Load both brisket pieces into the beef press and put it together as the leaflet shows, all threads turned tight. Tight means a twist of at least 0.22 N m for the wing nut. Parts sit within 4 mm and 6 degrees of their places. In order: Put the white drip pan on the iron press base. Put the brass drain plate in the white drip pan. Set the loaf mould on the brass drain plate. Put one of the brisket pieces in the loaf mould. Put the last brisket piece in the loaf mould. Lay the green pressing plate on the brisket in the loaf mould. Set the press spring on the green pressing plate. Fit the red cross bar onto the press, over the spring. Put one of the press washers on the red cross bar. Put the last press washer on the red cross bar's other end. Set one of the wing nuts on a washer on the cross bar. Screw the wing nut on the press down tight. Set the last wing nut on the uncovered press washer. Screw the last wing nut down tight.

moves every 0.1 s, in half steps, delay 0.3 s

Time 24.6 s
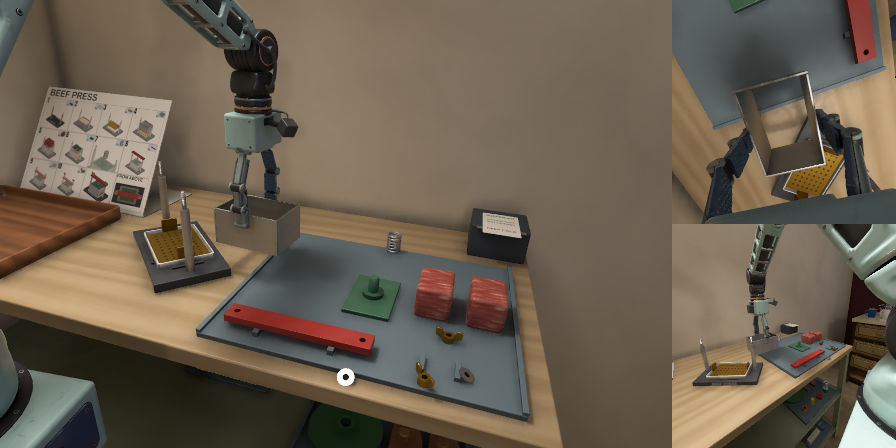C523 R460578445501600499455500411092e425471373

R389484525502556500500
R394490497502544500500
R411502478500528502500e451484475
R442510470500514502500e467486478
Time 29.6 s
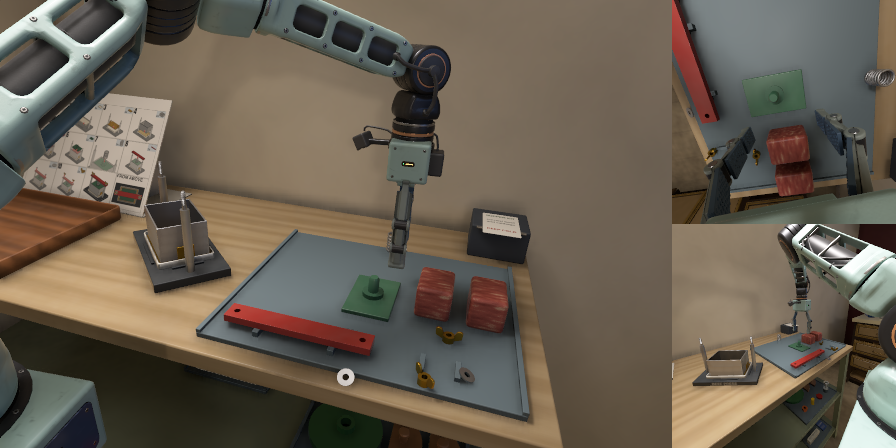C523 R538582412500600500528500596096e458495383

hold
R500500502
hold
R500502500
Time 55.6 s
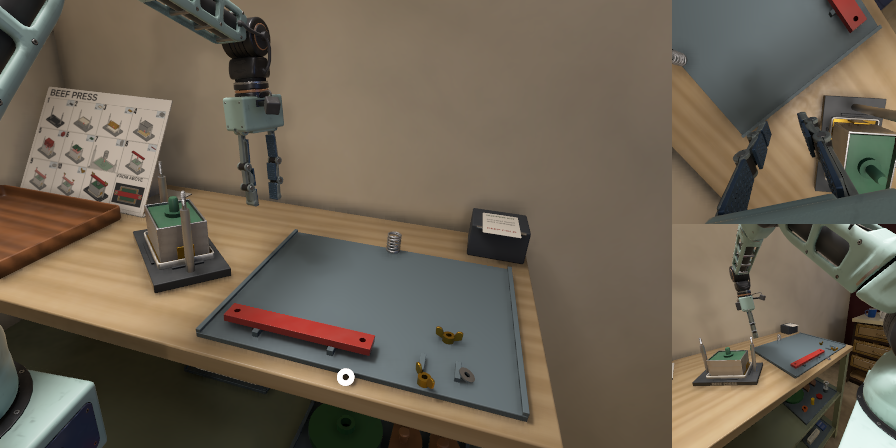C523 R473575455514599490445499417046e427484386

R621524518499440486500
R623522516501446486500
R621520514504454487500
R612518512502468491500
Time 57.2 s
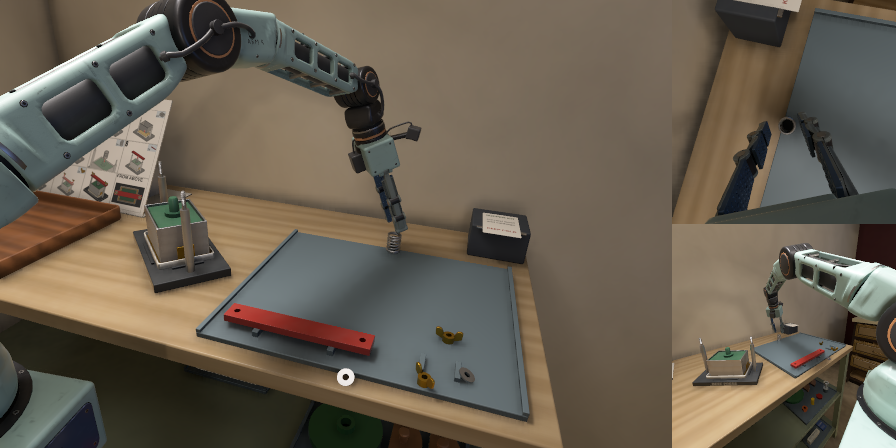C523 R534588462535593509523500403046e457504388

R498532498
R500524500
R500512500
hold
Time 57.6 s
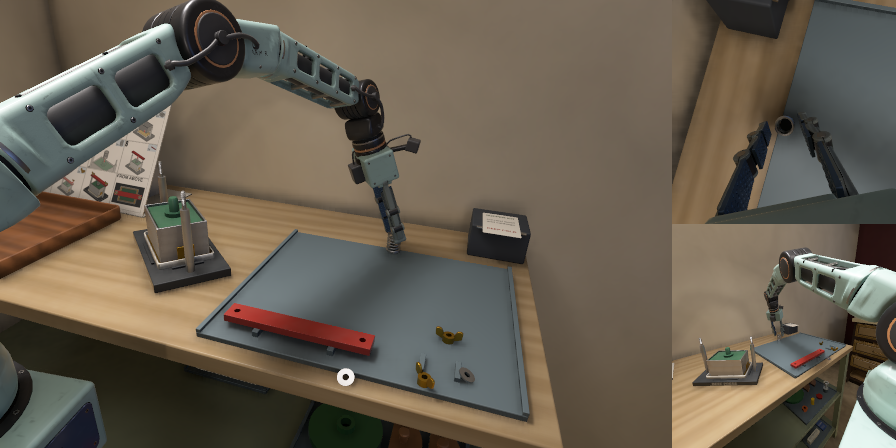C523 R534596462533594508522500402046e458507389

hold
R500500500500500500482
R500500500
hold
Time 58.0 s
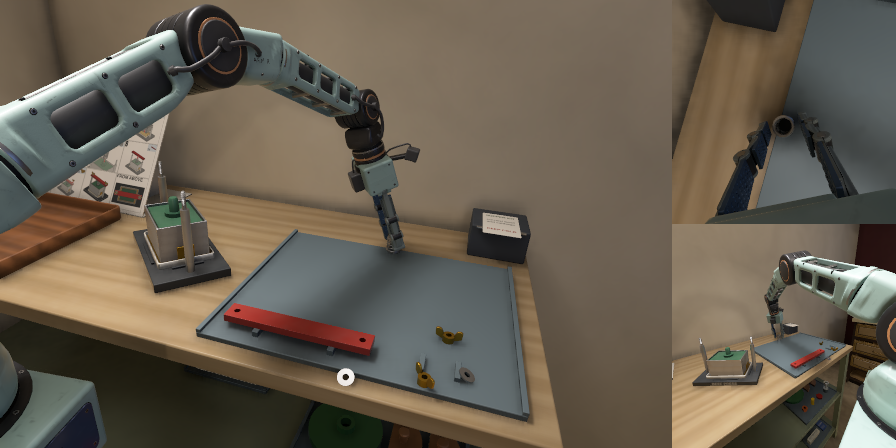C523 R534598462533594508522500402046e458508390

hold
hold
hold
R500500500500500500496
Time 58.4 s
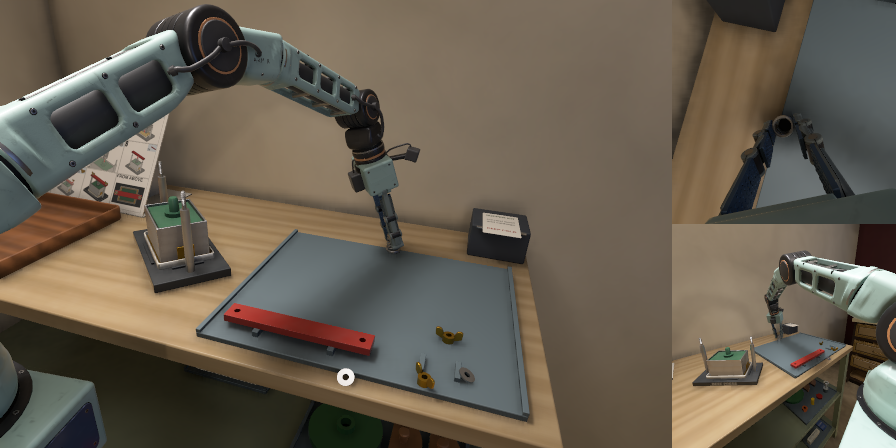C523 R533598462533594508522500402030e458508390

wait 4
R494480499
R483460497
R450446495
R415448491498498500500
R390452490498492500500
R379460486498486500500
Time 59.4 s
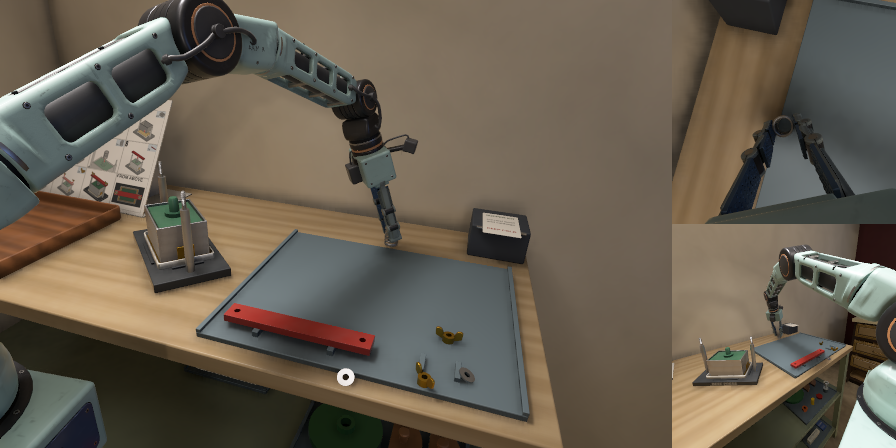C523 R529591461533594508522501403030e454500388

R375468486498480500500e424426465
R372472487498476502500e428434462
R372474487498474502500e439440456
R376476488498472502500e449446453
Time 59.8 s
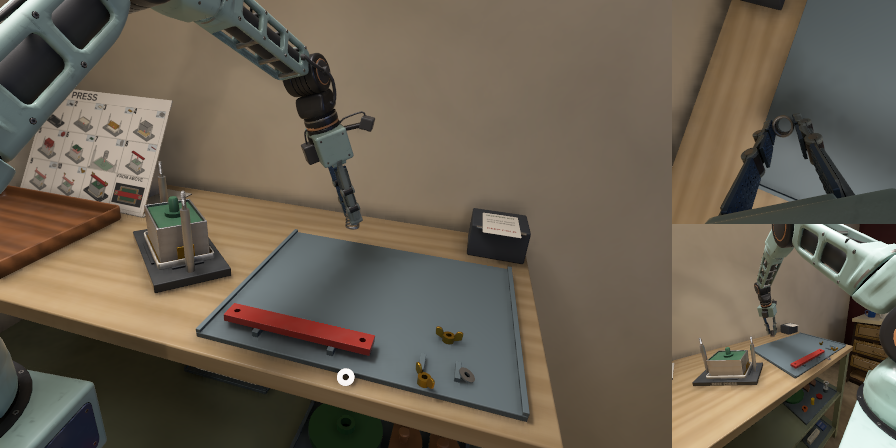C523 R499581458533594512535500406030e438482381

R374476489498472502500
R372474489498472502500
R373470487498472500500
R373468485500474500500
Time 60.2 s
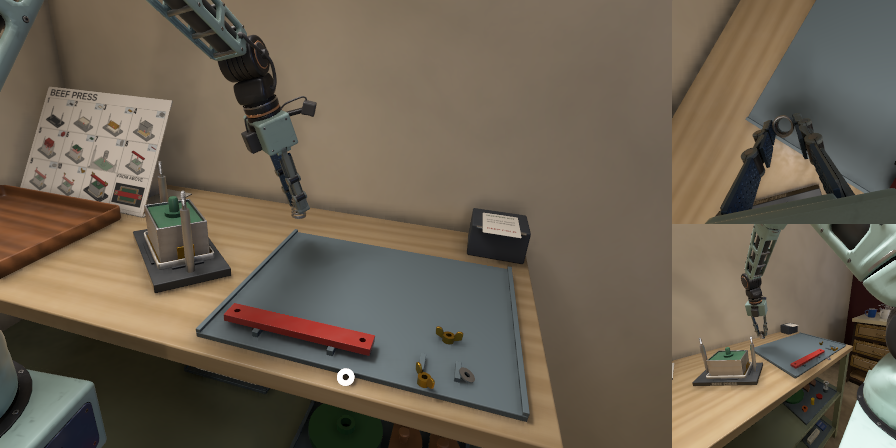C523 R472576455529594519553500415030e425470371

R375466486500476502500
R377466486498480502500
R386470486498486500500
R394474489498492500500
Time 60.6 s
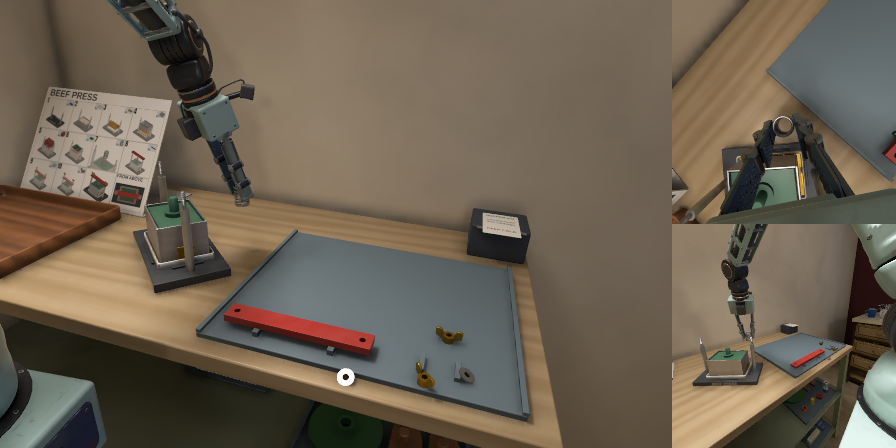C523 R447570452525594524567501426030e417462359

R419486491
R448498495
R475502498500498502500
hold
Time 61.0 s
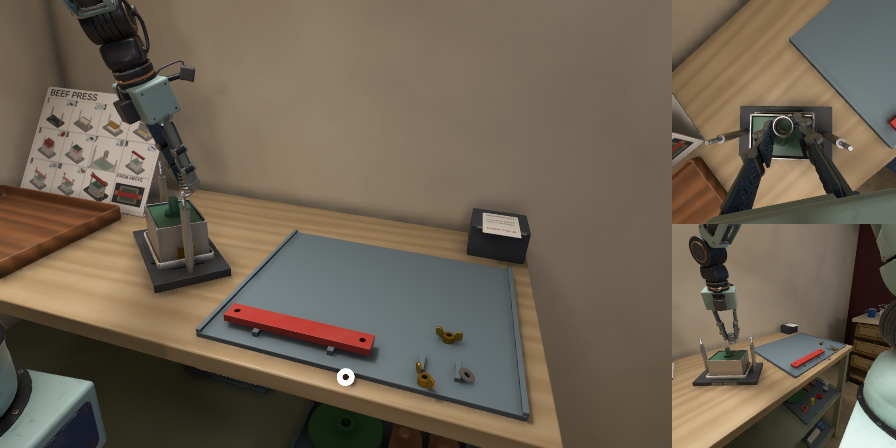C523 R424564449524594524572500431030e411459354

R500500500
hold
R500502500
R500512498
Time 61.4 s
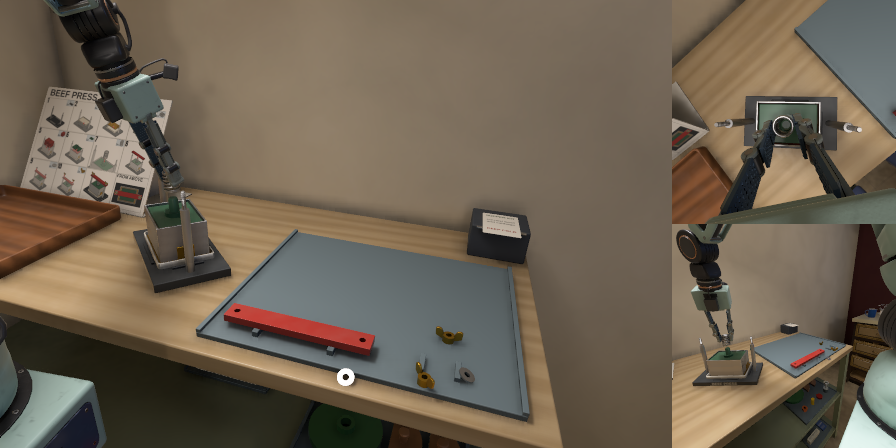C523 R422565449523594525573500432030e411459353

R499526496502500500500
R499536496
R500538498
R500530500e488508512
